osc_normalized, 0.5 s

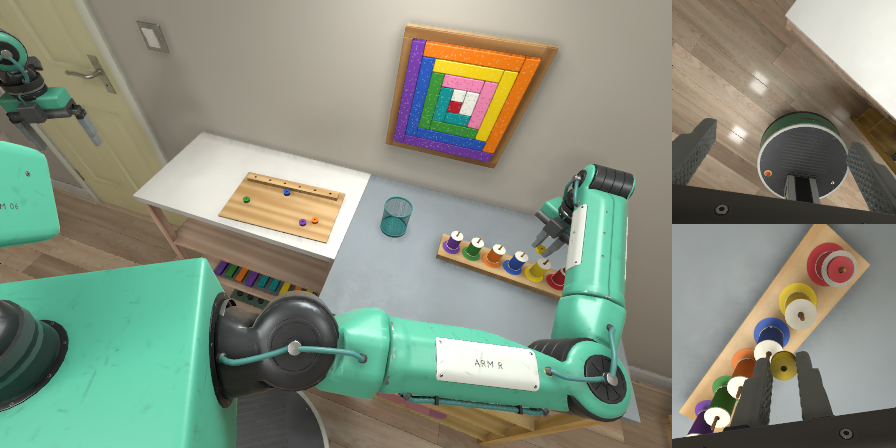R 261 -857 140, 1 1 -100, -97 -25 -1, 21. L 637 237 296, 0 0 -100, 0 -100 0, 110. Base. Camera -77 -271 753, 62 -13 -77, -17 -98 2

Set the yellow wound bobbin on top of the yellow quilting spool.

[-0.085, -0.155, 0.004, 0.000, 0.000, 0.000, 0.69, 0.000, 0.000, 0.000, 0.000, 0.000, 0.000, -1.00, 0.000, 0.000, 0.000]
